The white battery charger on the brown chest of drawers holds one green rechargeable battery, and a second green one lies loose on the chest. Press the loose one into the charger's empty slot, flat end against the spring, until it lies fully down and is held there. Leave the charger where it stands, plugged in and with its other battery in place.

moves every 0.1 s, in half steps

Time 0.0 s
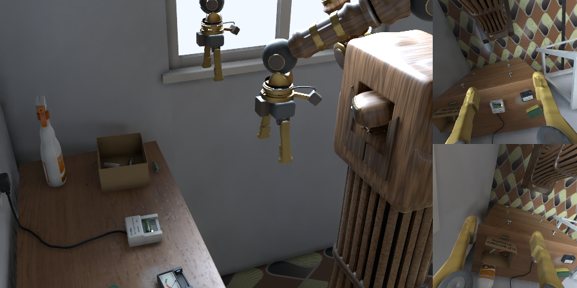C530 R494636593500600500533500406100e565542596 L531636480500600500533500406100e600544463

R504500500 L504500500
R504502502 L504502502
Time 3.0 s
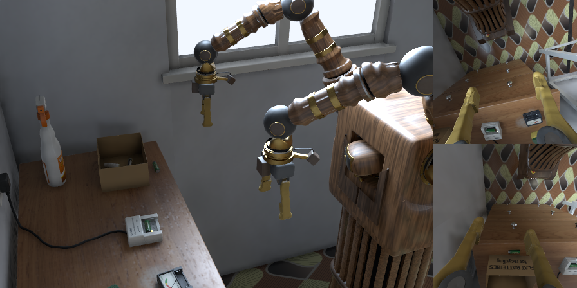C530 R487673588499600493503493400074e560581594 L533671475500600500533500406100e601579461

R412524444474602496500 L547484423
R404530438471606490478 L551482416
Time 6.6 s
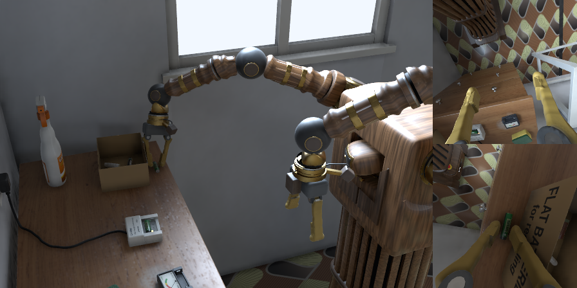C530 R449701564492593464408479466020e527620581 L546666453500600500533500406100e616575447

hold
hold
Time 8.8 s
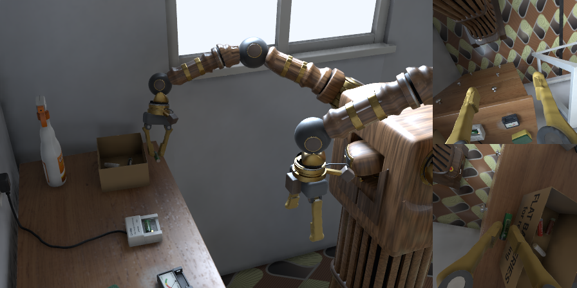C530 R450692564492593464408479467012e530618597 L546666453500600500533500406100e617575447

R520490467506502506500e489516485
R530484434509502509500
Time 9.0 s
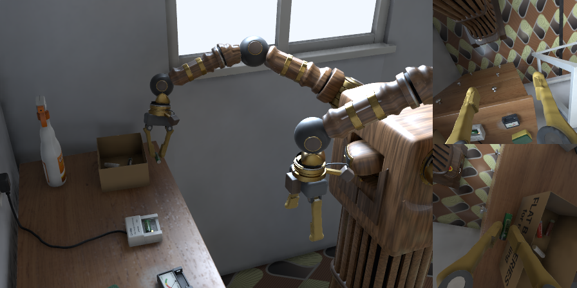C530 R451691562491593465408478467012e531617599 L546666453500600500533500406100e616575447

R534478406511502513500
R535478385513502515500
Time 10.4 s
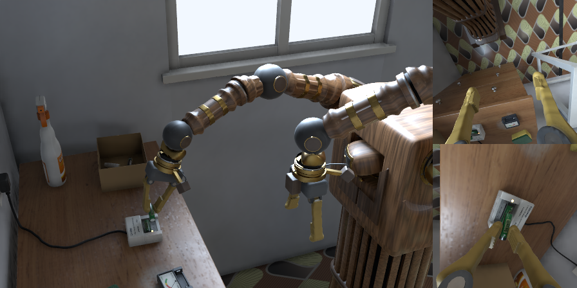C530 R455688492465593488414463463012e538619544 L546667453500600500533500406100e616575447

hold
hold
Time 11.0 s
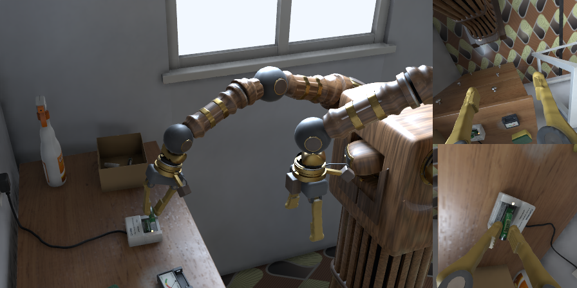C530 R456690490464593489415463462012e538620542 L546667453500600500533500406100e616575447

R516534497
R514526499
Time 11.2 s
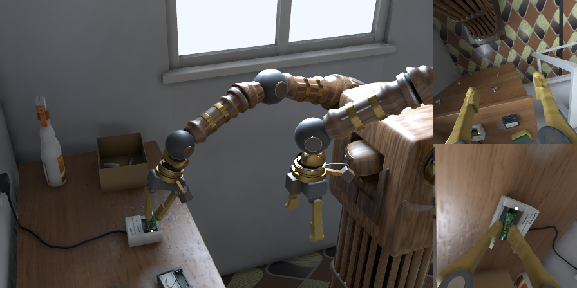C530 R456693490464593490415463462012e538621541 L546667453500600500533500406100e616575447

R512516501
hold
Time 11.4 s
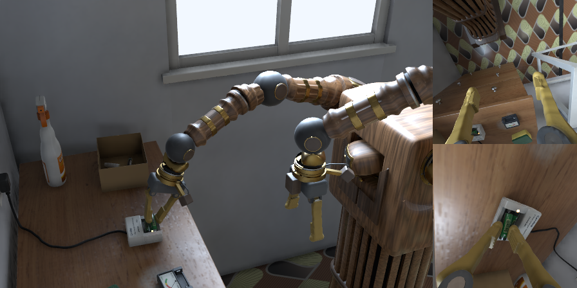C530 R456695489464593490415463462012e538622541 L546667453500600500533500406100e616575447

R512502505500500500510
hold
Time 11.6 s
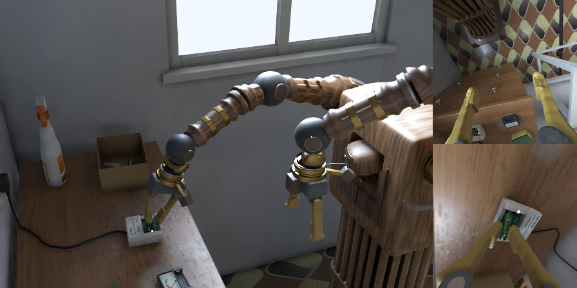C530 R456695489464593490415463462017e538622540 L546667453500600500533500406100e616575447

hold
hold
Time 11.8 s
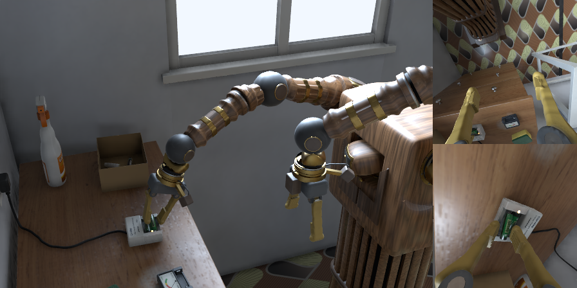C530 R456695489464593490415463462022e538623540 L546667453500600500533500406100e616575447

R510494505
R510484505
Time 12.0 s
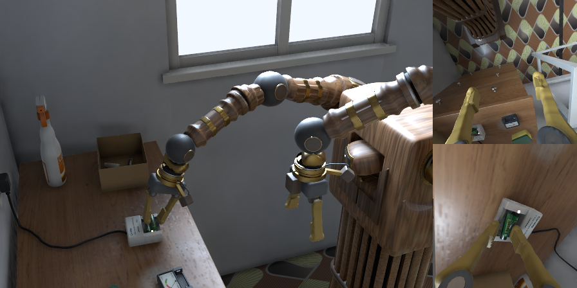C530 R456695489464593490415464462022e538623540 L546667453500600500533500406100e616575447

R510472505502494502510
R508468505517470509500
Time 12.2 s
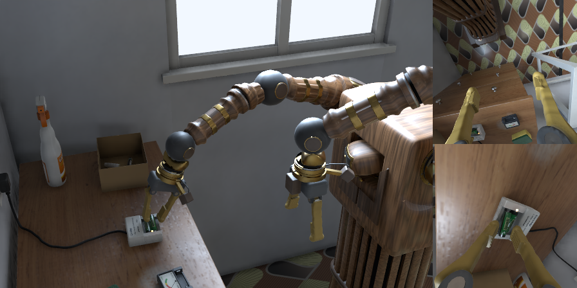C530 R456693489464593490415464461024e538622541 L546667453500600500533500406100e616575447

R508470503533442516524
R510474499552414523500
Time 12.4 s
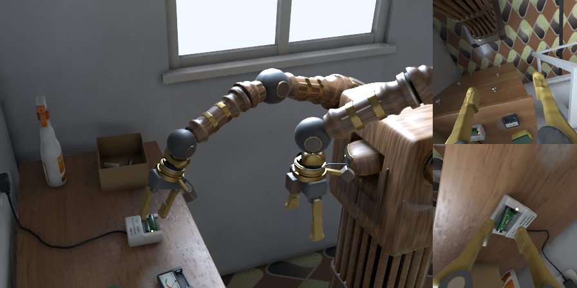C530 R456690489461592493427465441048e539621540 L546667453500600500533500406100e616575447

R510474493564396524521
R509478487576386523500
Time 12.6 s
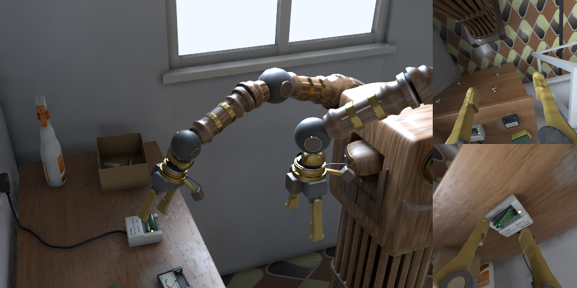C530 R456688488456590498452474416063e541619538 L546667453500600500533500406100e616575447

R509488481582384521517
R511504483583388517500
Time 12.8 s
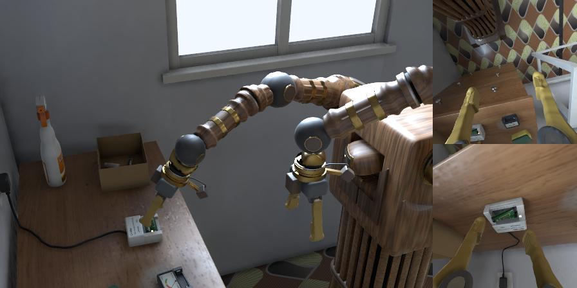C530 R456688486450587503484495401075e542621535 L546667453500600500533500406100e616575447

R511512487579398515500
R512518495565420510500
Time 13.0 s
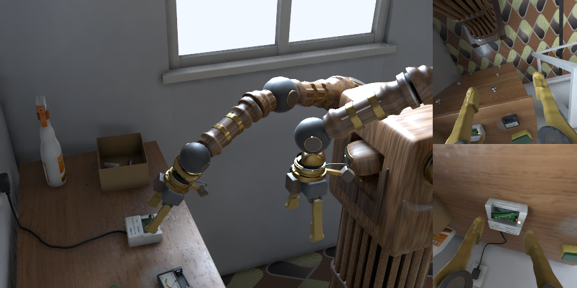C530 R456689485447584507507512401075e544623532 L546667453500600500533500406100e616575447

R510518499547444507500
R510518503526468504500e480570493
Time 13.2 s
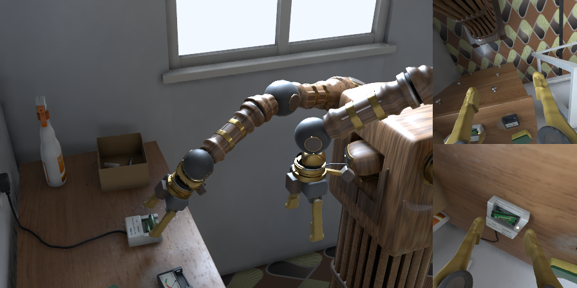C530 R456690484443582509525528407075e545625530 L546667453500600500533500406100e616575447

R510518505e476566500
R511512509e478562499
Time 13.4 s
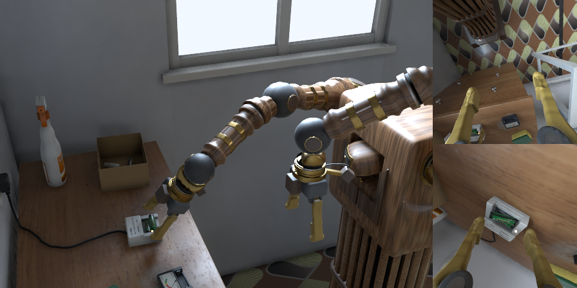C530 R456693484442581510531533411075e544626531 L546667453500600500533500406100e617575447

R509504507500500500500e486558495 Le465514486
Re487558493
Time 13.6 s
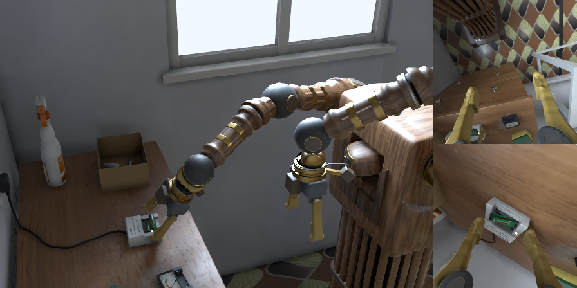C530 R456693484442581510531533411075e543627531 L546667453500600500533500406100e617575447

hold
hold
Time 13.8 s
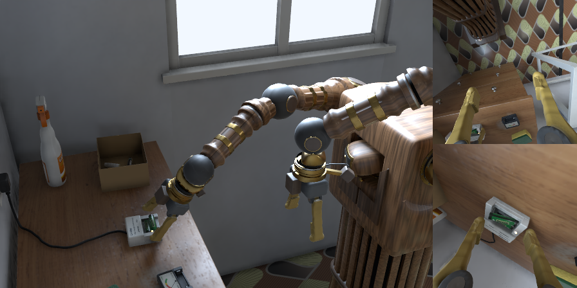C530 R456693484442581510530533411075e543627531 L546667453500600500533500406100e616575446

hold
R513500507500500502493
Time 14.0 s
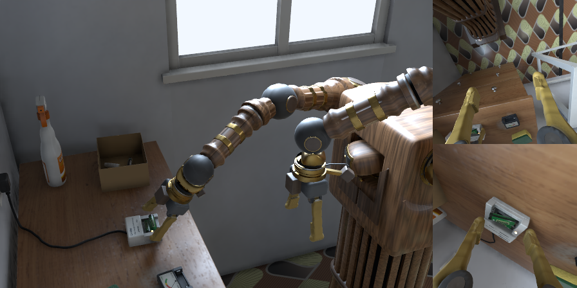C530 R456693484442581510530533411075e543627531 L546667453500600500533500406100e616575446

R513504507
R513506507
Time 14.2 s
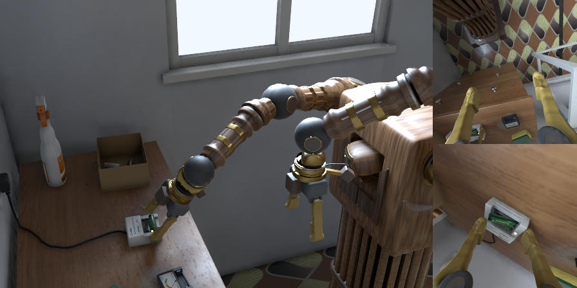C530 R456693484442581511530533411068e543627531 L546667453500600500533500406100e616575446

R511508507
R511508507
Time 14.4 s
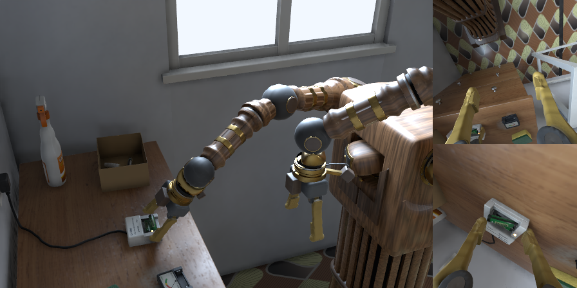C530 R456694484442581511530534411069e543628531 L546666453500600500533500406100e616575446

R511508507
R510510505
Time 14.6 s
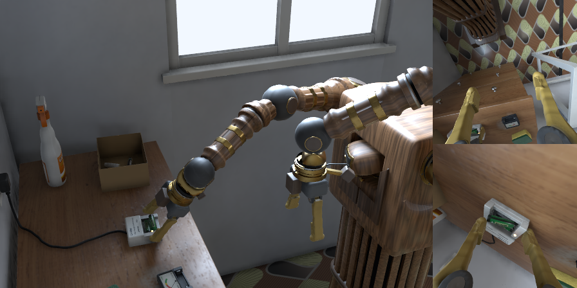C530 R456694484442580511530534411069e543628531 L546666453500600500533500406100e616575446

hold
R510508505
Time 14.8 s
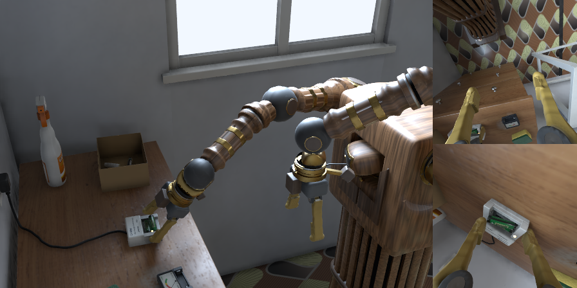C530 R456695484442580511530534411069e543629530 L546666453500600500533500406100e616575446

R512506505498498498487
R512508505
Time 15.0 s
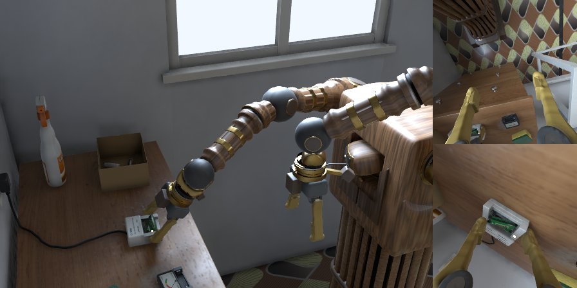C530 R456695484442580511530534411068e543629530 L546666453500600500533500406100e616575446

R513508507496498498500
R513510507492500499500
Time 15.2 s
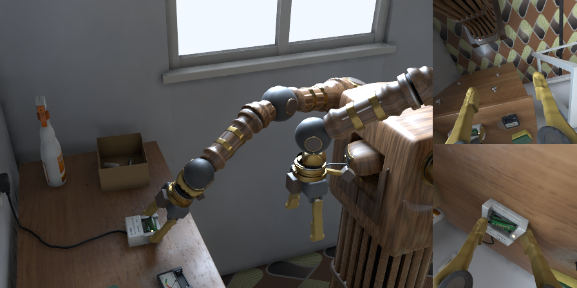C530 R456695483442581510530533411065e543629530 L546666453500600500533500406100e616575446

R513512507490500497500
R513514507488500495500
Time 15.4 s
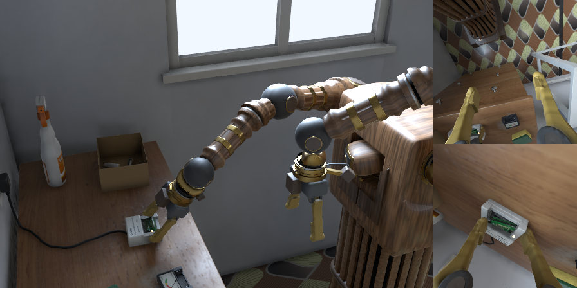C530 R456696484442581508530530410065e543628531 L546666453500600500533500406100e616575446

R510516505488498495500
hold
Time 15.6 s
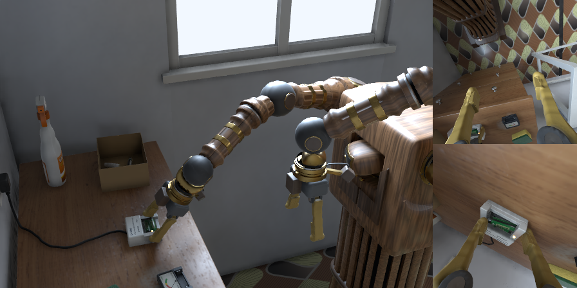C530 R456696484443582504531526409064e542626533 L546666453500600500533500406100e616575446

R510514505
R512508505
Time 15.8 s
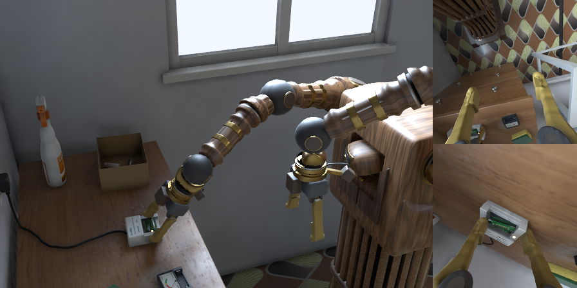C530 R456696484443582504531525408064e542626533 L546666453500600500533500406100e616575446

R512504505502500498510
R512502505502500500508
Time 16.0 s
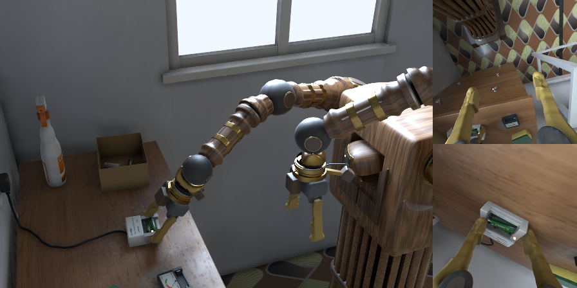C530 R456697484444583504531526408073e542626533 L546667453500600500533500406100e616575446

R512496505504500502500
R510486505
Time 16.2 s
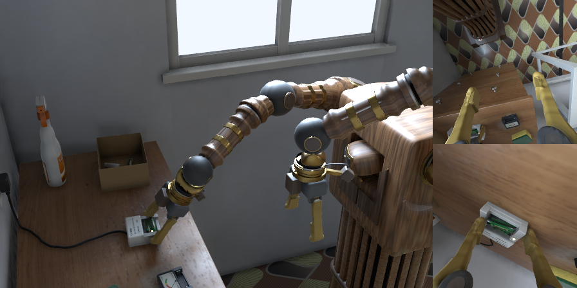C530 R456697484444582505531527409073e542626533 L546667453500600500533500406100e616575446

R510480505506498502500
R510482501506496502500
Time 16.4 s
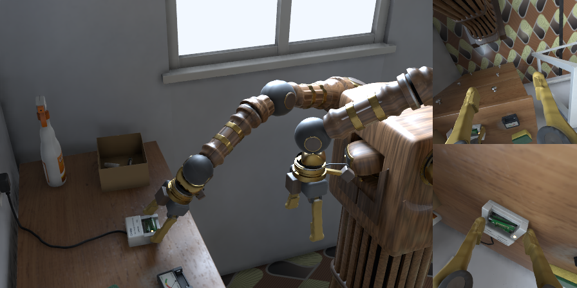C530 R456695484443582506531528409073e542626533 L546666453500600500533500406100e616575446

R512484499506492502500
R512490499
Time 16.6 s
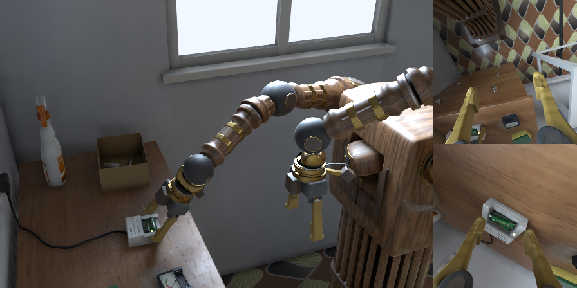C530 R456694483443582506533530410073e543626532 L546667453500600500533500406100e616575446

hold
R510496505500498502500
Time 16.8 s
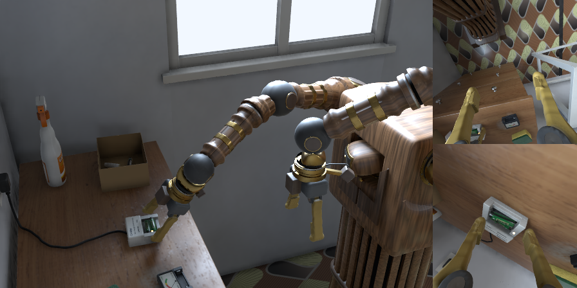C530 R456694483443582506534530411073e543626532 L546666453500600500533500406100e616575446

hold
hold
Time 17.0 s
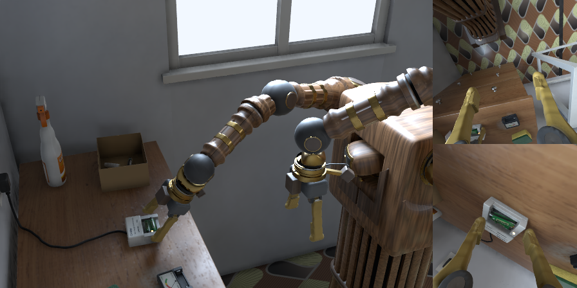C530 R456694483443582506534530411073e543625532 L546667453500600500533500406100e616575446

hold
R508500503496500500487
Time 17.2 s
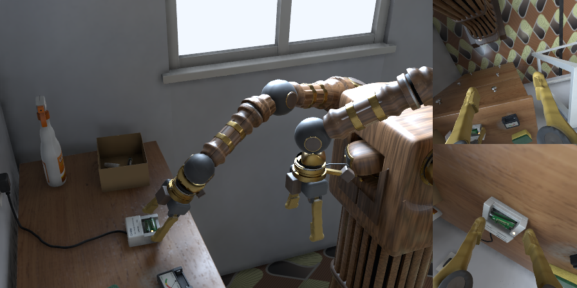C530 R456694483442582506534530411073e543625532 L546667453500600500533500406100e616575446

R506504502492502499500
R506508502490502497500
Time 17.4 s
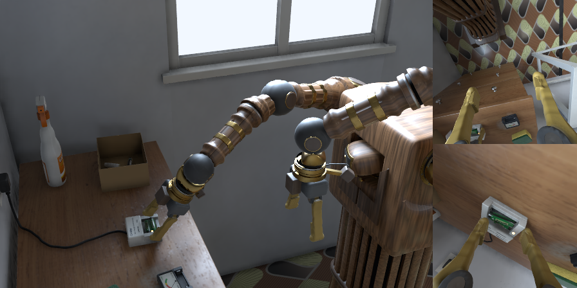C530 R456694483443582505533528410060e543625532 L546667453500600500533500406100e616575446

R508510503490500497500
R508510503492500497500
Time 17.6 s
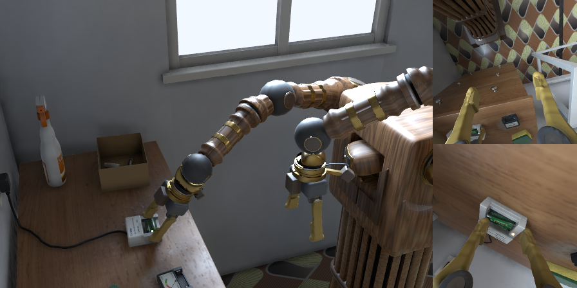C530 R456695482444583502533525409060e542626533 L546666453500600500533500406100e616575446

R510508503492498499500
R510512503494500498500
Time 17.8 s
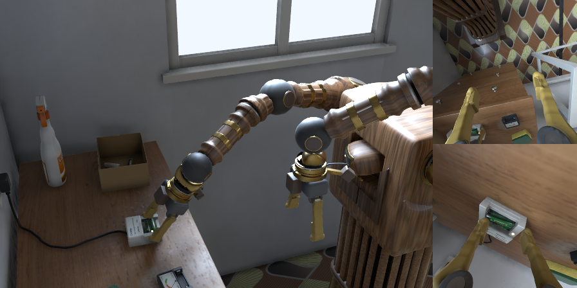C530 R456695482444583501534524409060e542625534 L546666453500600500533500406100e616575446

R510512503494500498495
R510514501
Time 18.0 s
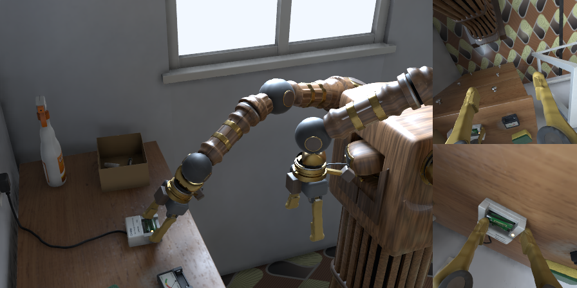C530 R456696482444583500533522408058e542625534 L546666453500600500533500406100e616575446

R510514501496498498491
R510514501
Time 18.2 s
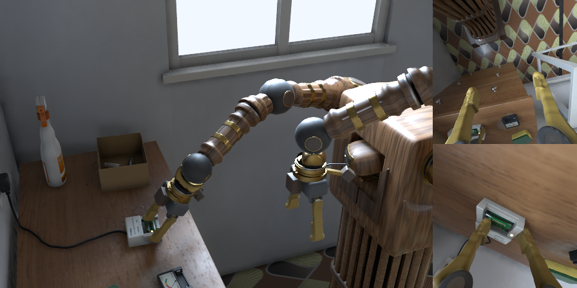C530 R456696482444583499534522408054e541625534 L546666453500600500533500406100e616575446

R508516503
R508514503500500498500
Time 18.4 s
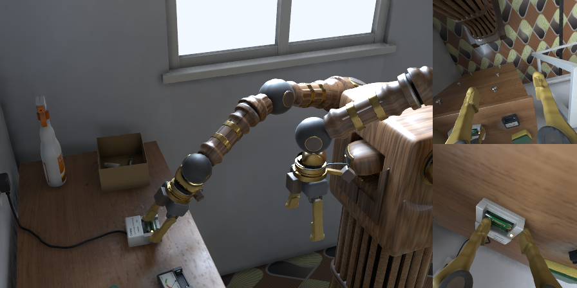C530 R456696482444583499534522408053e541626534 L546666453500600500533500406100e616575446

hold
R510514505
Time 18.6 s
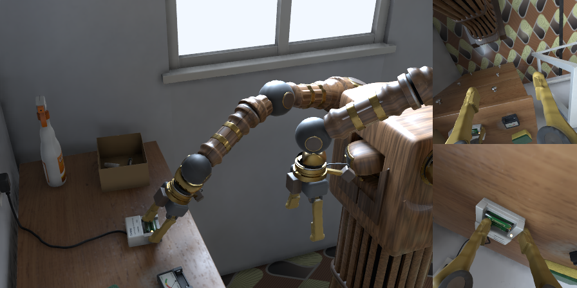C530 R455696482445583500534522408053e541626534 L546666453500600500533500406100e616575446

hold
hold
hold
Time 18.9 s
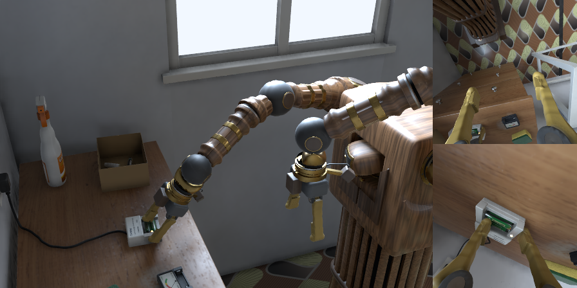C530 R455696482444583500534522408053e541626534 L546666453500600500533500406100e616575446

R510500505498500498503
R509486507
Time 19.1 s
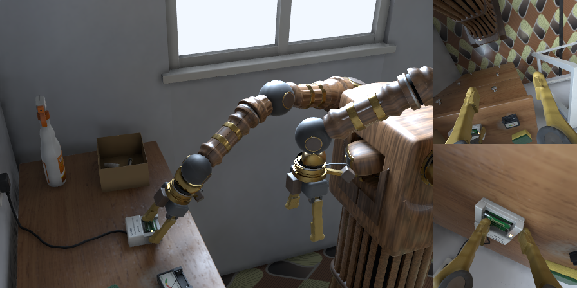C530 R456696482445583500534522408056e541626534 L546667453500600500533500406100e616575446

R509464509
R513440509498500500540
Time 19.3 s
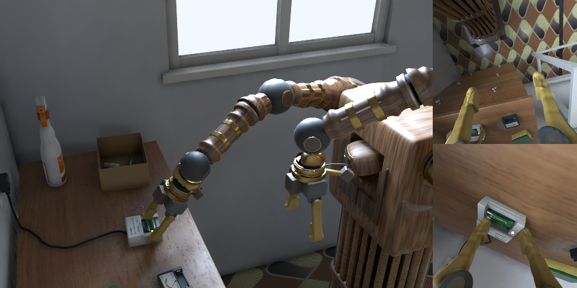C530 R455694482445584499534521408059e541625534 L546667453500600500533500406100e616575446

R521418513498498500540
R529408516500498500535
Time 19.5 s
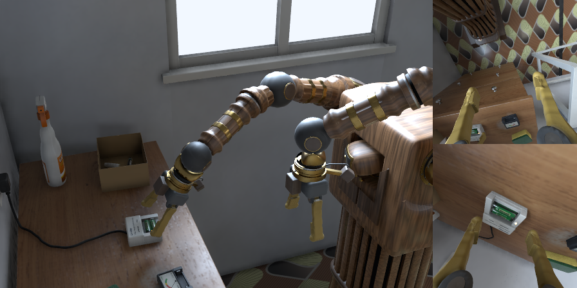C530 R456689483445584499534521408084e542621535 L546666453500600500533500406100e616575446

R538404524
R548406529
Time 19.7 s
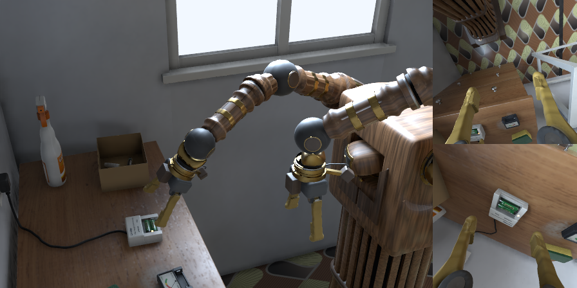C530 R458681484445584499534521408100e544614538 L546667453500600500533500406100e616575446

R552420533e512452527
R550440531e508466526
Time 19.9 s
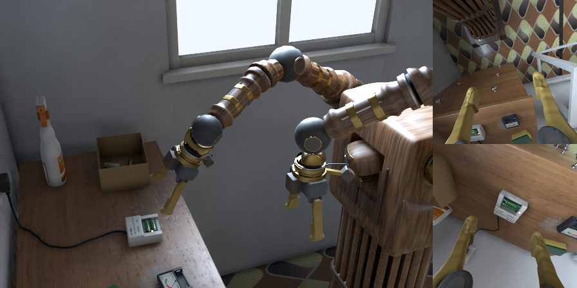C530 R462673486445583499534521408100e548605541 L546666453500600500533500406100e616575446

R536464524
hold
